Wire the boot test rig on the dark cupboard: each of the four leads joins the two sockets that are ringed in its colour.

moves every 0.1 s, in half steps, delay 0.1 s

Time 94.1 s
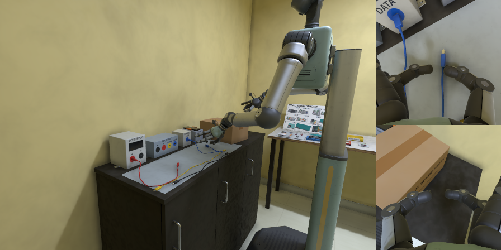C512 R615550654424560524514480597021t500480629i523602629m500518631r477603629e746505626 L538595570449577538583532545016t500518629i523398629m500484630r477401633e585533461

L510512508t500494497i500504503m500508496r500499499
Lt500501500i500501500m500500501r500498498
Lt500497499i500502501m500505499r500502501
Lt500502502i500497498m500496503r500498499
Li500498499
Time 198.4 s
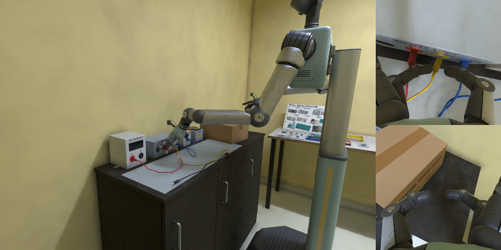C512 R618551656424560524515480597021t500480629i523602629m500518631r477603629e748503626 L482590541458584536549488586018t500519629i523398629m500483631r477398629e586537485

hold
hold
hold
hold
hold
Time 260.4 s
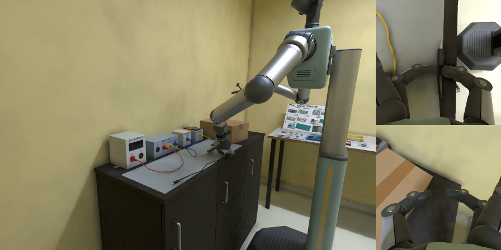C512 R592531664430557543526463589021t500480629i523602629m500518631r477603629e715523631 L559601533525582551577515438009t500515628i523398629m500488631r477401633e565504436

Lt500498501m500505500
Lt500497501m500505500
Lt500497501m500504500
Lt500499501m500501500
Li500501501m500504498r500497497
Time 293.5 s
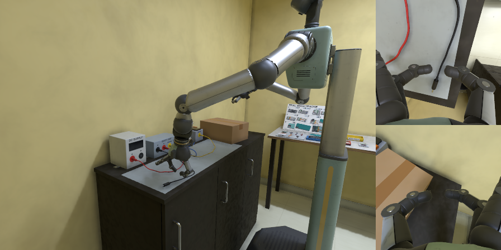C512 R592531663430557543526463589021t500480629i523602629m500518631r477603629e715523631 L493593454493597522579519442020t500519629i523399631m500482631r477397629e564490427

L493464498
hold
hold
hold
L502500499503484503500
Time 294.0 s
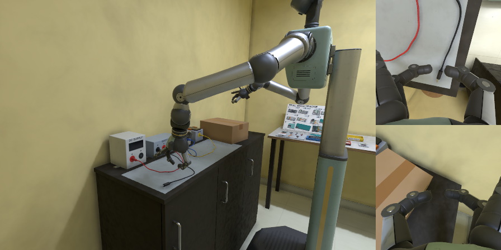C512 R592531663430557543526463589021t500480629i523602629m500518631r477603629e715523631 L491586453493597522579519442020t500519629i523399631m500482631r477397629e563486426

L501502498506468507500
L503502497508464506500
L501500498508462506500
L502502499508462508500e523492477
L502502499506464509500
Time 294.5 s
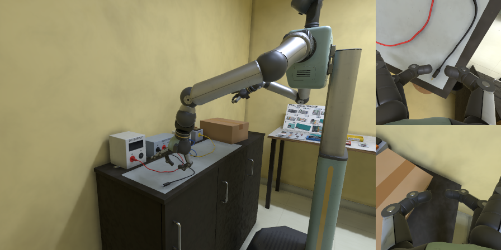C512 R592531663430557543526463589021t500480629i523602629m500518631r477603629e715523631 L491587453481595524591526469020t500519629i523399631m500482631r477397629e568485421

L502500499506464509500
L501500498508464506500
L503502497508464506500
L502502499508462508500
L502502499506464509500
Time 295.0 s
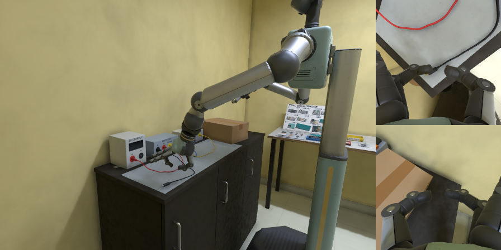C512 R592531663430557543526463589021t500480629i523602629m500518631r477603629e715523631 L490588452468592521595532503020t500519629i523399631m500482631r477397629e575485416

L504500499506464507500
L504500499506464507500
L501502498506464507500
L501502498508464508500
L502500499508462508500
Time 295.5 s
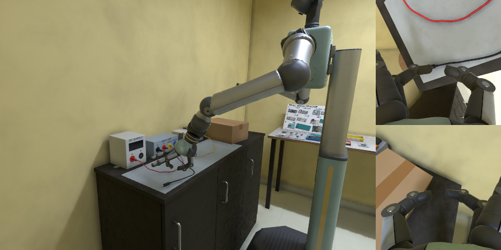C512 R592531663430557543526463589021t500480629i523602629m500518631r477603629e715523631 L490589451456589512585537537020t500519629i523399631m500482631r477397629e583492414

L502500499506464507500e520524505
L502500499506464507500
L502502499506464507500
L501502498506464507500
L501500498508464508500
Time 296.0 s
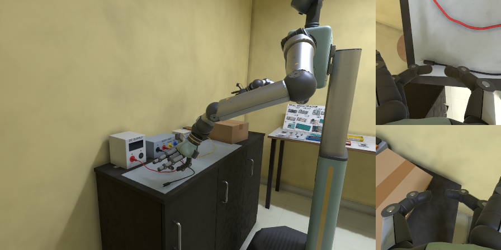C512 R592531663430557543526463589021t500480629i523602629m500518631r477603629e715523631 L489590450449586501565538566020t500519629i523399631m500482631r477397629e590500416

L502500499508462508500
L502500499506462507500e511528516
L502502499506464507500
L499502498506464507500
L501502498506462507500
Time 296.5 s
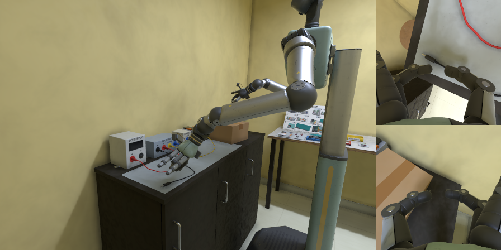C512 R592531663430557543526463589021t500480629i523602629m500518631r477603629e715523631 L489591450445583487535536586020t500519629i523399631m500482631r477397629e594509420

L501500498506462509500
L501500498508464508500
L499500498508464506500e496522524
L499502498506464507500
L499502498506464507500e501532535
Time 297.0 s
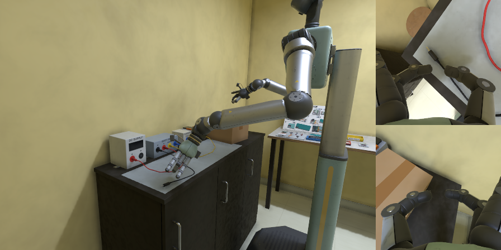C512 R592531663430557543526463589021t500480629i523602629m500518631r477603629e715523631 L488592449447580474500531595020t500519629i523399631m500482631r477397629e596517427

L501502498506462507500
L499502498506464507500e495528535
L499502498506464507500e494526537
L501502498506464507500
L499502496506462507500
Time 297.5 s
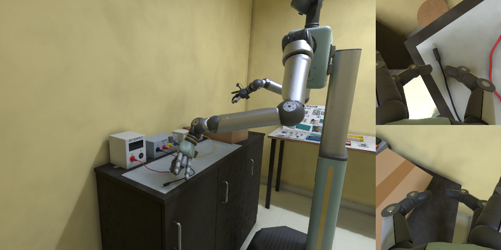C512 R592531663430557543526463589021t500480629i523602629m500518631r477603629e715523631 L488593449454580461466525591020t500519629i523399631m500482631r477397629e595525436

L496502495506462509500e480514532
L497504497508464508500
L496508493506468507500
L495510489503474503500
L497506490502486501500
